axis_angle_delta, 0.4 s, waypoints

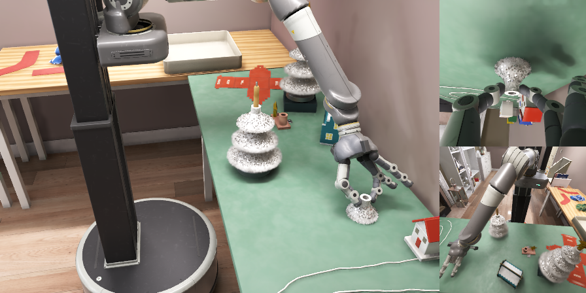R 656 -476 60, 11 -61 -79, 98 17 0, 25, tips 0 -27 176, 30 118 163, 0 22 178, -30 122 159. Camera 147 -1252 793, 12 83 -55, 99 -15 -2

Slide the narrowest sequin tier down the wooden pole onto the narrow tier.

position: -0.2 0.2 3.2; gripper: 0.9; thumb: 0.0 0.8 -0.2; index: 0.0 -0.8 0.7; middle: 0.0 -1.1 -0.3; ring: 0.0 -1.2 1.0
